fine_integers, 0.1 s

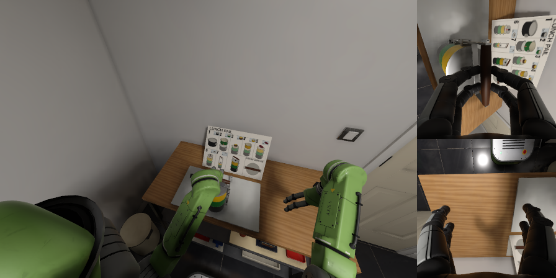R 467 -294 218, 0 0 -100, 0 100 0, 126, tips 18 -74 147, 18 74 147, -18 74 147, -18 -74 147. L 479 95 259, 62 -1 -78, 78 -2 62, 13, tips 19 13 146, 18 -16 146, -18 -15 146, -18 13 146. Base. Camera 114 24 826, 72 22 -65, 29 -96 0
46744,-29371,21767,0,-31397,-2,12610,1842,-7385,14667,1842,7367,14672,-1842,7367,14672,-1842,-7366,14673,47880,9545,25871,18534,18095,6383,1255,1879,1269,14565,1842,-1585,14593,-1842,-1520,14629,-1842,1340,14573,0,0,0

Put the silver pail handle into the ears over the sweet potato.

46718,-29387,21774,-1,-31398,-4,12610,1842,-7381,14669,1842,7362,14675,-1842,7362,14674,-1842,-7362,14674,47829,9558,25748,18536,18098,6383,0,1879,-371,13719,1842,775,13388,-1842,1038,13223,-1842,-1053,13325,7,7,1
